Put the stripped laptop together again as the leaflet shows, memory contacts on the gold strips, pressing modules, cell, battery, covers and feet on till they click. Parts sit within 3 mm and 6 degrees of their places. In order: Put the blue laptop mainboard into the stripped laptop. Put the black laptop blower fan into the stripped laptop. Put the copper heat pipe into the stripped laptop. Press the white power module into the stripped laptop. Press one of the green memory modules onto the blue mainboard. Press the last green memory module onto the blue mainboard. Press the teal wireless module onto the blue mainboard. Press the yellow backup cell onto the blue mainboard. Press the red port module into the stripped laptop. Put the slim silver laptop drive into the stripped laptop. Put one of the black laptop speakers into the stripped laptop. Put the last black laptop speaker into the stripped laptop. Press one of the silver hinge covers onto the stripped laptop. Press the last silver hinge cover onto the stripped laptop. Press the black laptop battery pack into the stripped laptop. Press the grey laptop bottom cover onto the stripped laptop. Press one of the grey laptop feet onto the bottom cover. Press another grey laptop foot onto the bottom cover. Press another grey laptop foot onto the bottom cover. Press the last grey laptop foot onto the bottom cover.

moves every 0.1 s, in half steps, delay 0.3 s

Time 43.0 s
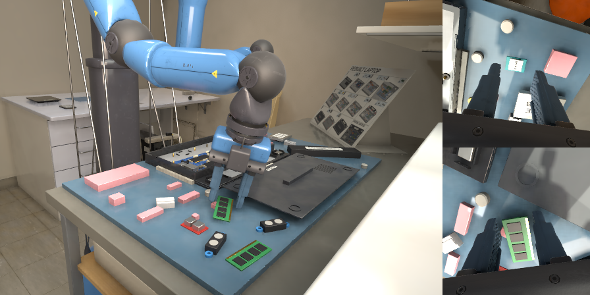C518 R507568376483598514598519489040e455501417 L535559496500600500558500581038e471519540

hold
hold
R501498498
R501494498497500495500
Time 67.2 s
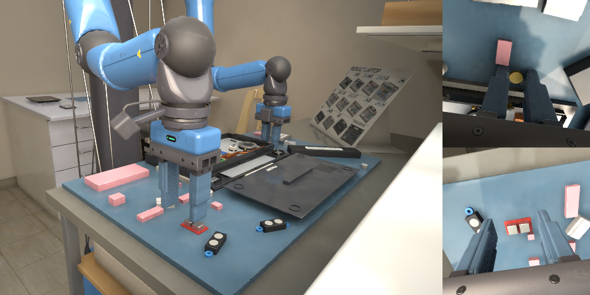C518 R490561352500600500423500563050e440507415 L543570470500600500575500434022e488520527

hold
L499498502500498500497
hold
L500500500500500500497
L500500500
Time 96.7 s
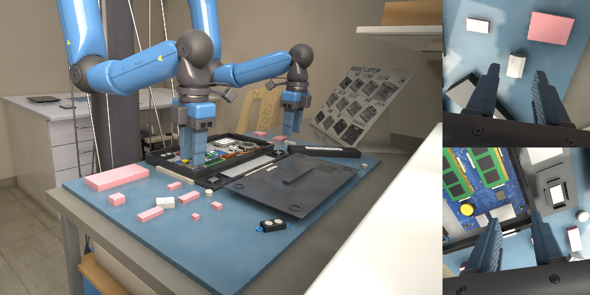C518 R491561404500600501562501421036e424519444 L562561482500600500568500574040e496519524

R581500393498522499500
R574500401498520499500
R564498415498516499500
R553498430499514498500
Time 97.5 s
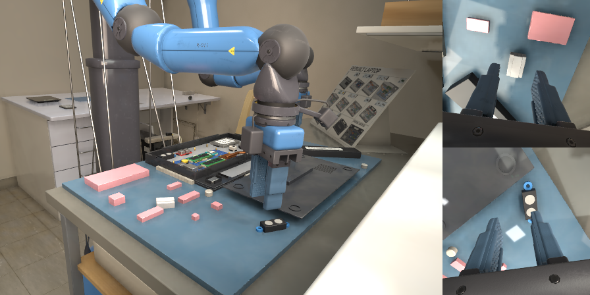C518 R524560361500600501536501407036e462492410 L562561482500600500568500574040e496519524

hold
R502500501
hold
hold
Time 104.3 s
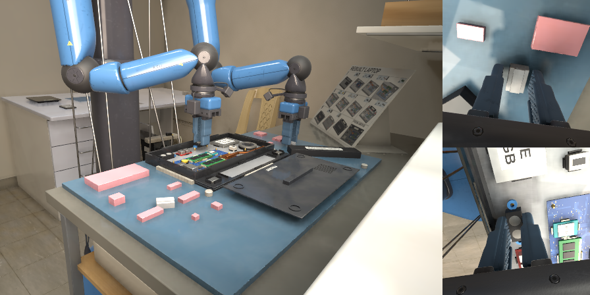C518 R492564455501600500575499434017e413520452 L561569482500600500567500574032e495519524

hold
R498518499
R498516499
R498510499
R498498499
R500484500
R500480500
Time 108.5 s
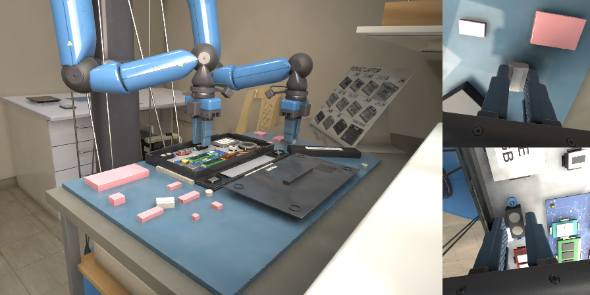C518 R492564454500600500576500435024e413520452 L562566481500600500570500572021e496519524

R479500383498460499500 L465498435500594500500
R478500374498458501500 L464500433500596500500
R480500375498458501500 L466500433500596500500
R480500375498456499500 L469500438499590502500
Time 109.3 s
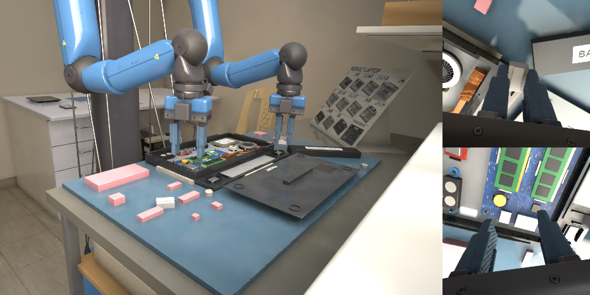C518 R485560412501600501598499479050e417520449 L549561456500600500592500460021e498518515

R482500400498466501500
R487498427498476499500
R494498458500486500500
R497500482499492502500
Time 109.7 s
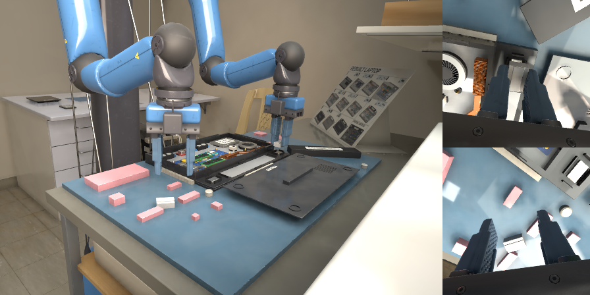C518 R481560385500600501599500511050e425518439 L546561450500600500576500434021e498517513

hold
R500500500498500499500
hold
hold
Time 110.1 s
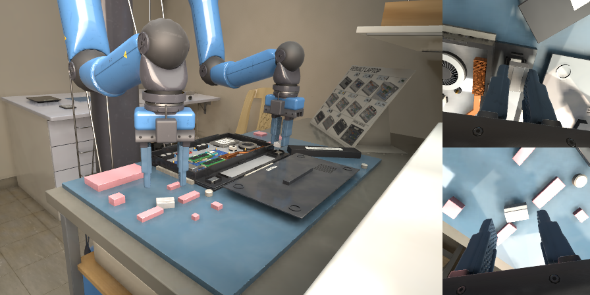C518 R479560374500600501597500523050e428517432 L546561450500600500575500434021e498517513

hold
hold
L498498501
hold
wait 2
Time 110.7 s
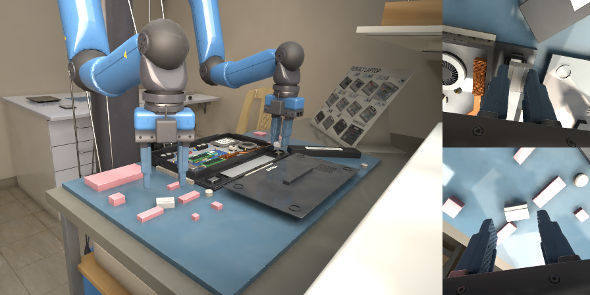C518 R479560374500600500597500523050e428517433 L546561450500600500575500434021e498517513

R500502500500500500492 L499500502
R502506501 L499504502
R502516501 L499508502
R500526500 L498510501
R500532500 L498510499
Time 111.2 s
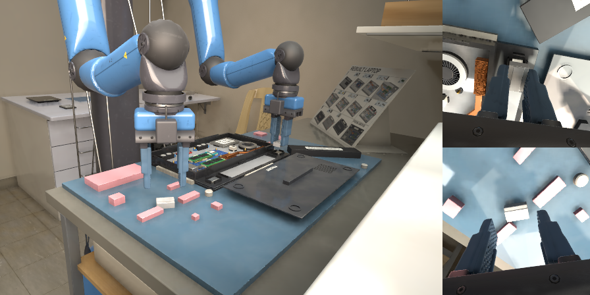C518 R479560374500600500597500523050e428517433 L546561451500600500575500434021e498517513

R500530500 L500510500
R500520500 L500510500
R500510500 L499512502
L500514500
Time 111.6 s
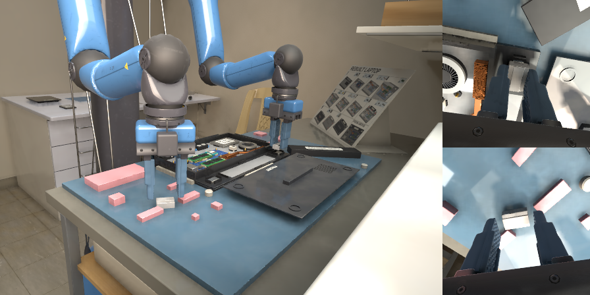C518 R480566374500600500597500523042e427517433 L546563451500600500575500434021e497517513

L500514500
L500514500
L499518502
L499510502
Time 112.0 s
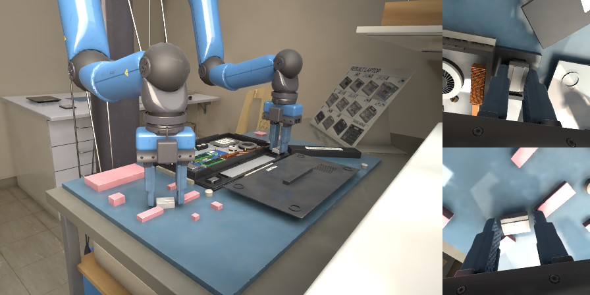C518 R480568374500600500597500523042e427517433 L546566451500600500575500434021e497517514

L499502502
L498500501
hold
hold
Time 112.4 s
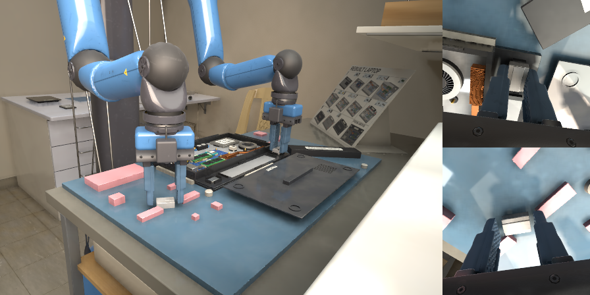C518 R480568374500600500597500523042e427517434 L546566451501600500575499434021e497517514

hold
hold
R500500500500500500460 L499500502502500501510
R500500500500500500460 L499500502500500500507
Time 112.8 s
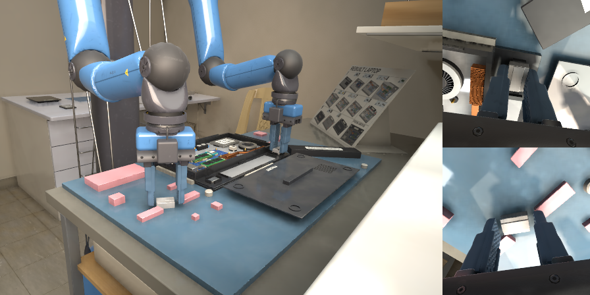C518 R480568374500600500597500523042e427517433 L546566451500600500575499434021e497517514

R499498502500500500460 L498500501500500500500
hold
R500500500500500500468 L500498500
hold
R498498499
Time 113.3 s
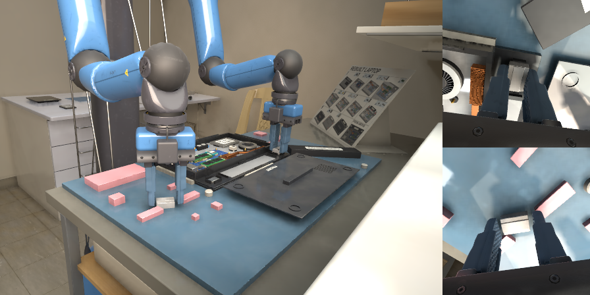C518 R480568374500600500597500523032e427517434 L546566451500600500575500434026e497517514

R499490502 L500490500
R503480505500496500500 L502478501500496500533
R517466520500486500500 L510466503500482500500
R534458538500472500500 L519458506500466500500
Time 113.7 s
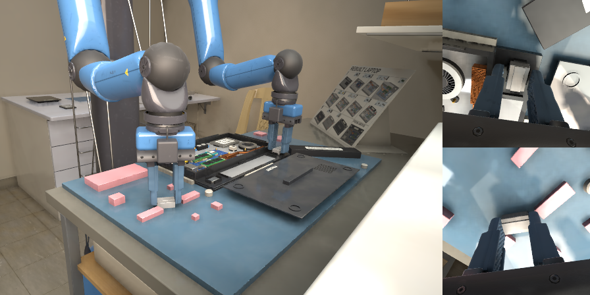C518 R480568374500600500597500523031e427517433 L546566451500600500575500434031e497517514

R558472564500456500500 L533470510500442500500
R575488584500442500500 L546488514500422500500
R574498585502440501500 L552498516500410500500
R565500574502448501500 L552498516500406500500
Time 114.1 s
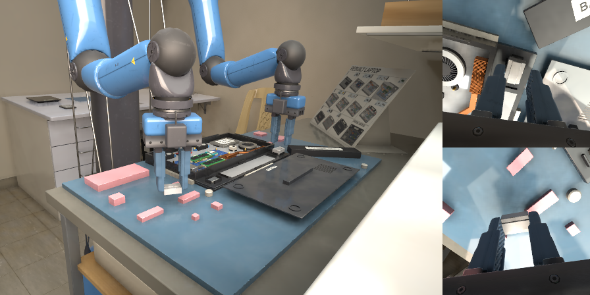C518 R483561378500600500594500534031e428517434 L548559452500600500584500445031e499517512

R544500549501464498500 L552500516500404500500
R522500525501482498500 L552500516500404500500
R505500510 L552498516500404500500
L552498516500406500500
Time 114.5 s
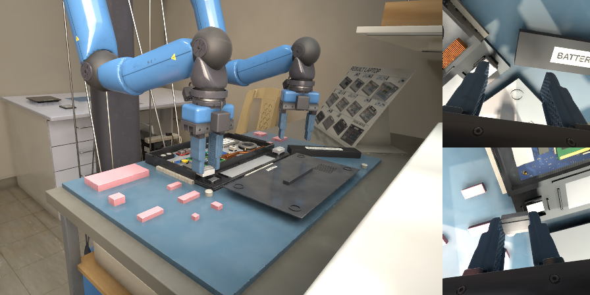C518 R499560396499600500572501569031e433517438 L558558455500600500600500507064e504515511

L552498516501404498500
R500500500 L552500516501406498500
L546500514500416500500
L536498511500432500500
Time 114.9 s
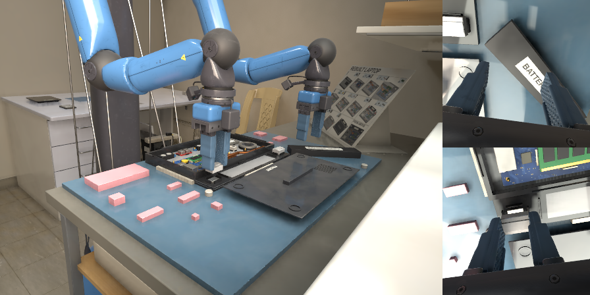C518 R501560399500600500566500575031e433517439 L570558458499600500570500572064e510513509

L523498507500456500500
R500500500500498500500 L511498504500478500500
hold
R500498500500500500500 L500500500501498498500
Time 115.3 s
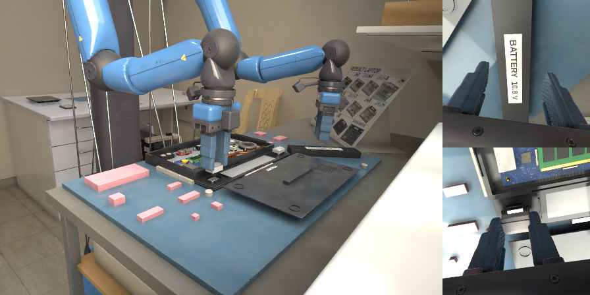C518 R501560399500600500566500575031e433517439 L580558462500600500514500599064e516511508

hold
hold
hold
R498502499 L501502498500498500492
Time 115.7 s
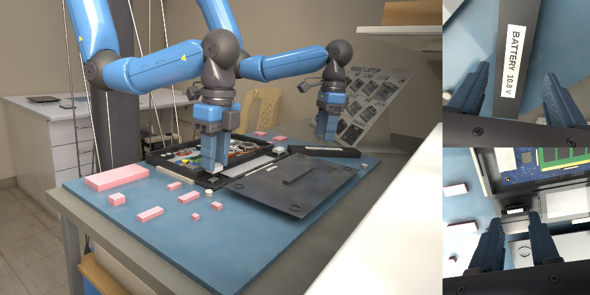C518 R501560399500600500566500575031e434516439 L582558462500600500504500600064e517510508

R498504499 L502508494500494500500
R500508500 L502518492500494500500
R500510500 L502526494500494500500
R500510500 L501530496
R500510500 L501528498
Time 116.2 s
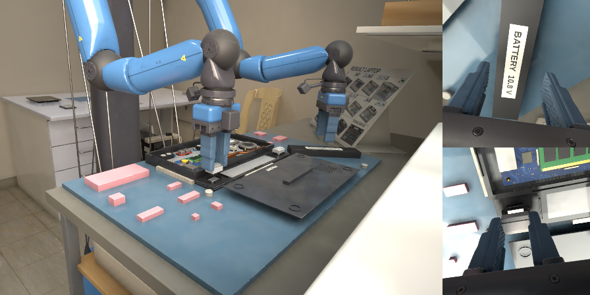C518 R501560399500600500566500575031e433517439 L582559461500600500501500600056e517510507

R499510502 L500520500
R498512501 L499510502
R498514499
R500514500 L500500500
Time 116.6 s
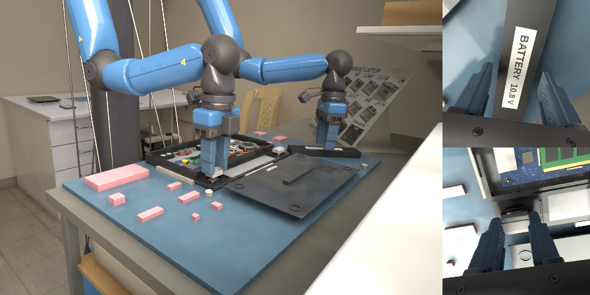C518 R501563399500600500566500575031e433517439 L582565460500600501499499600056e517510507

R500516500
R500518500
R500512500
R500502500
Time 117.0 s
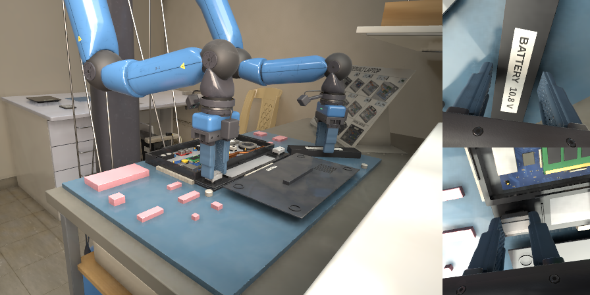C518 R501565399500600500566500575031e433517439 L582566461500600500499500600056e517510507

hold
R500500500
hold
hold
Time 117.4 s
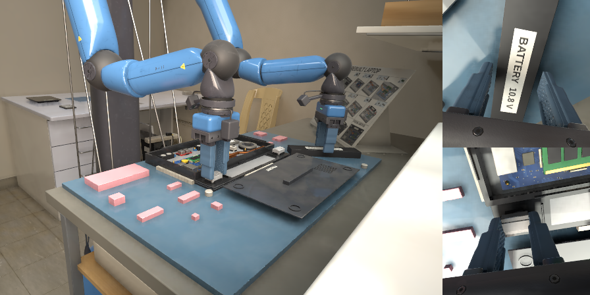C518 R501565399500600500566500575031e433517439 L582566461500600500499500600056e517510507

R500500500500500500510 L500500500500500500460
R500500500500500500507 L500500500500500500460
L500500500500500500460
hold
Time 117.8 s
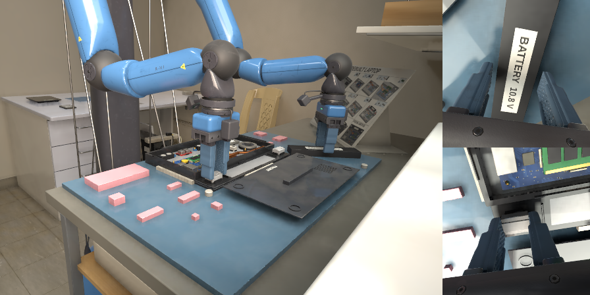C518 R501565399500600500566500575031e433517439 L582566461500600500499500600056e517510507

hold
hold
hold
hold
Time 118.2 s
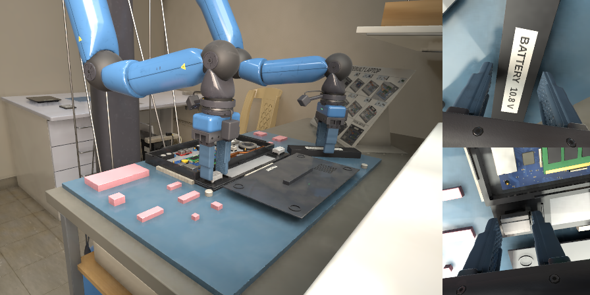C518 R501565399500600499566501575038e433517439 L582566461500600500499500600056e517510507

L500500500500500500460
L500500500500500500490
R500498500 L500496500500500500490
R500494500 L498490499500500500490
R500488500500496500500 L489476495500510500500
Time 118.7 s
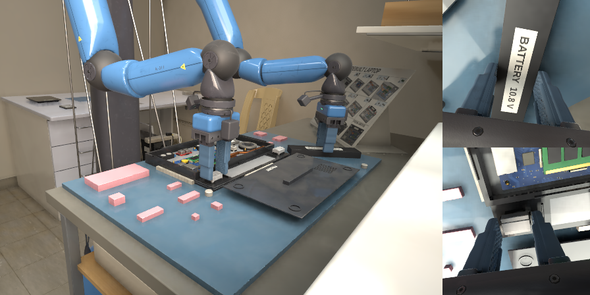C518 R501565399500600500566500575038e433517439 L582566461500600500499500600045e517510507

R498482499500492500500 L477460487500526500500
R499482496500480500494 L456456474500548500500
R500490492500458500500 L434466463500570500500
R502496488500438500500 L420480455500586500500
